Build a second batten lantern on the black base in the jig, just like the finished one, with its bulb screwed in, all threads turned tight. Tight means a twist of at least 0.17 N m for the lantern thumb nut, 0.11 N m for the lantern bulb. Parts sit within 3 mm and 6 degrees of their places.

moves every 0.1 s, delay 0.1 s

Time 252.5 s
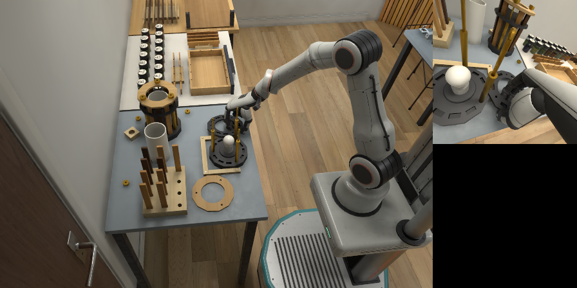C551 R523779495504598481413513547028t521543676i533592678m509593678r486557590l470556581e593637437

Rt503527491i499486496m499487495r500500496l501501497
Rr500501496l500501497
Rt503529491m499486495r500501496l500501497
R501497500t503529490i498485495r500501496l500501497
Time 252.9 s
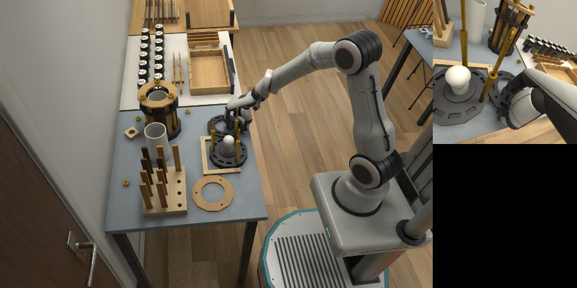C551 R523779495504598481413513547028t522543676i533592678m509593677r486557585l470558577e593637437

R501495501t503530489m500485494r499501496l500501497
R501493501t503531489i498484495l500501497
R500492501r499502498
R500491502t503531489m499484493
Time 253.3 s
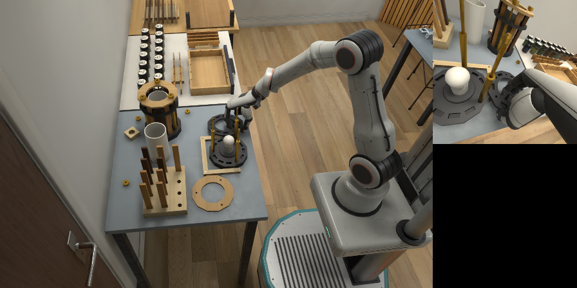C551 R523777495504598481413513547027t522544676i533592678m510593678r486558581l469559573e593637436

R500492502t503533488i498482495m498483493r500502499
R501494501t504535487i498482494m498482493r500502499
hold
Ri498481494
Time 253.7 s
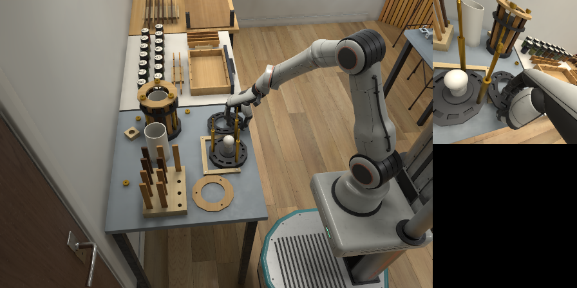C551 R523775496504598481413513547027t522544676i533592678m509593678r486561580l469559572e594636436

R500499499
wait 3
R500495500501501501500
R500489500
R500482501502500501500
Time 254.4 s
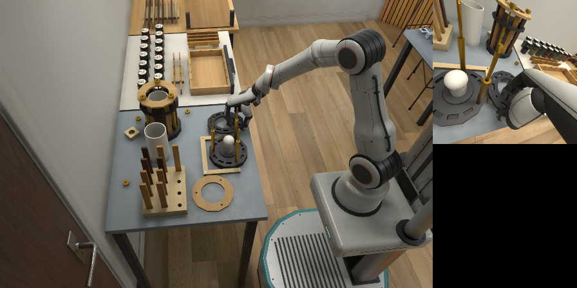C551 R523775496504598481413512547027t522544676i533592678m509592678r486561580l469559572e594636435

R501476502503500500500
R501469502503500500500
R500463502504500501500
R500458502504499501500
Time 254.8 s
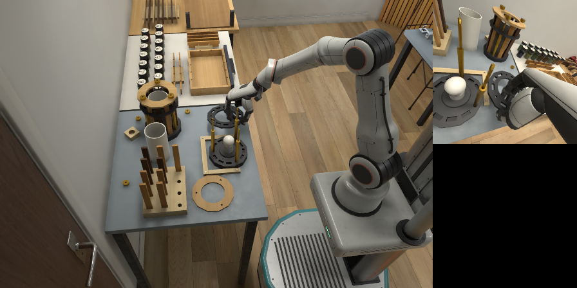C551 R523765497503599485413510548027t522544676i533592678m509592678r486561580l469559572e598632430

R500456501504499500500
R500455501504500500500
R500455499503500500500
R500454498503499500500
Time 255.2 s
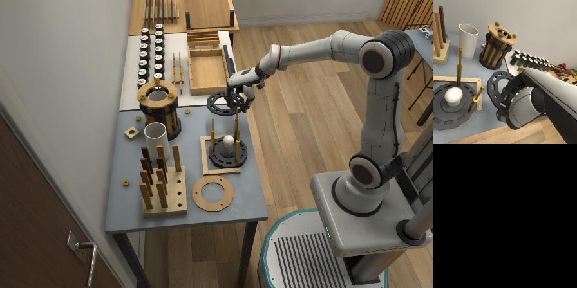C551 R522747499502600491413506548027t522544676i533592678m509592678r486561580l469559572e604627420

R501455496503499500500
R501455492503500500500
R501458487503500500500
R501467476502500500500
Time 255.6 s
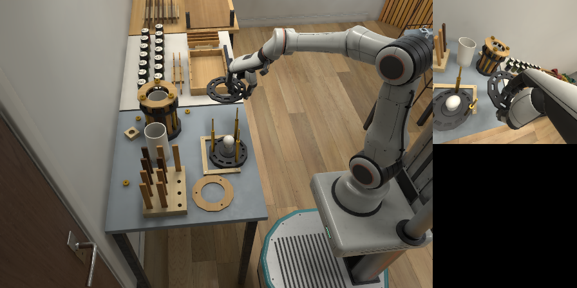C551 R523727498501600497412503548027t522544676i533592678m509592678r486561580l469559572e611624410

R501477466502500500500
R501488459
R502497456
R502502455
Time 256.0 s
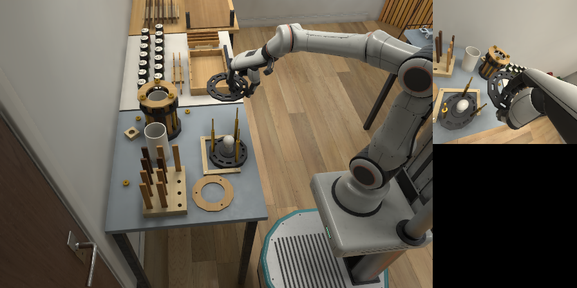C551 R523716485501600500413501548027t522544676i533592678m509592678r486561580l469559572e620623398

R502502455
R502501457
R501502463
R501507472
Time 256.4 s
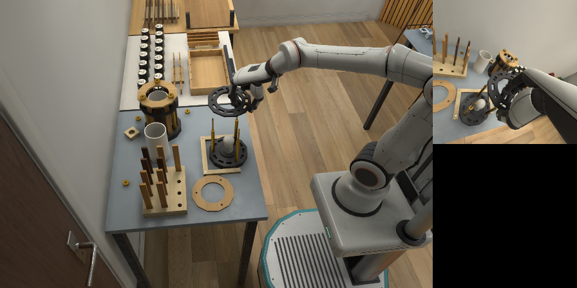C551 R524717466501600501412501548027t522544676i533592678m509592678r486561580l469559572e631624388

R501512482
R500513491
R500510497
R500505499
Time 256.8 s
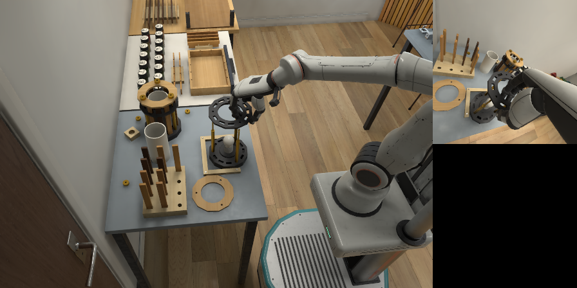C551 R525722457501600500412501548027t522544676i533592678m509592678r486561580l469559572e635625386

R500502500t503535487
hold
hold
hold
